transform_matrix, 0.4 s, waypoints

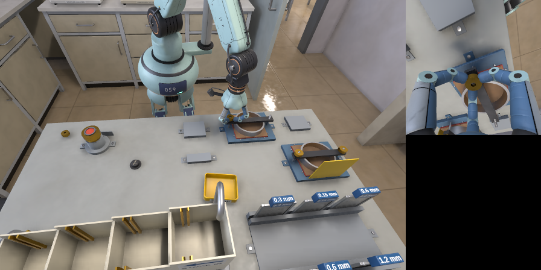R 408 184 881, 0 0 -100, -50 87 0, 21, tips 0 -19 130, 17 8 130, -16 7 130. Base. Camera 929 -84 1457, -62 18 -76, 24 97 4
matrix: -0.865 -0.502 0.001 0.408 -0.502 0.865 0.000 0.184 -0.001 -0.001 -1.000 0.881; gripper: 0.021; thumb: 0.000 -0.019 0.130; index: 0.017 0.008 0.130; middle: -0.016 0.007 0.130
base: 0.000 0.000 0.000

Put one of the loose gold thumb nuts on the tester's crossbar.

matrix: -0.904 0.427 -0.001 0.408 0.427 0.904 0.006 0.184 0.004 0.005 -1.000 0.882; gripper: 0.006; thumb: 0.000 -0.011 0.125; index: 0.004 0.000 0.120; middle: -0.004 0.001 0.123
